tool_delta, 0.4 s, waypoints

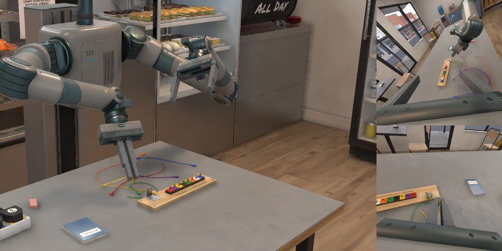R -141 657 1535, 32 68 -66, -90 0 -43, 8. L 27 483 1834, -12 42 -90, -88 37 29, 128. Camera 727, 1 31 95, 100 -3 0

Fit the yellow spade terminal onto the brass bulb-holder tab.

R483477518524501478492 L500500500500500500500
